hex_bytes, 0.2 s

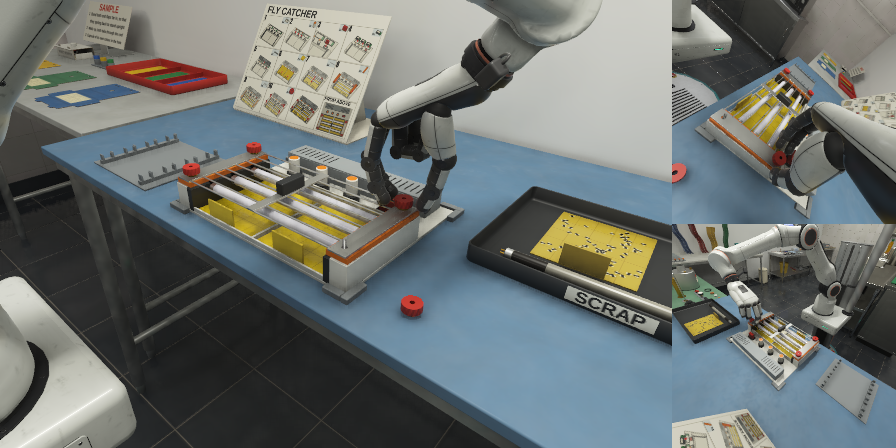R 105 297 594, 1 100 1, -83 0 55, 36, tips 21 38 177, 34 95 178, 8 96 177, -14 57 94, -30 56 84. Base. Camera 380, 1 50 86, 100 -1 0

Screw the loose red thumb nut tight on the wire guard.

8007FF8057FE7FC771BD4800800800800800800800800800800800800800800800800800800
